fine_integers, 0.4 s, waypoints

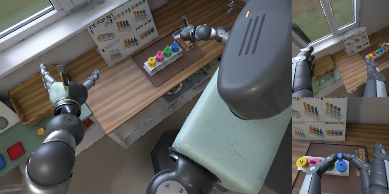R 451 -491 997, 73 -19 -65, -23 -97 3, 9, tips 0 -15 144, 23 87 141, 0 12 146, -23 86 142. L 498 121 1407, 70 -56 -45, -70 -65 -28, 126, tips 0 76 145, 23 -74 147, 0 -74 147, -23 -74 147. Base. Camera 130 212 1902, 25 -28 -93, -83 -56 -6
45054,-49107,99650,27329,-2983,12420,902,0,-1455,14433,2303,8688,14136,0,1217,14571,-2303,8558,14152,49811,12125,140671,22207,-12077,15338,12610,0,7575,14485,2303,-7409,14653,0,-7409,14653,-2303,-7409,14653,0,0,0

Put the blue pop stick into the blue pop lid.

44457,-49144,98161,27396,-3053,12450,0,0,-8,13837,2303,8677,14144,0,-935,13565,-2303,7921,14420,49817,12123,140675,22200,-12078,15353,12610,0,7576,14485,2303,-7410,14652,0,-7410,14652,-2303,-7410,14652,9,2,4
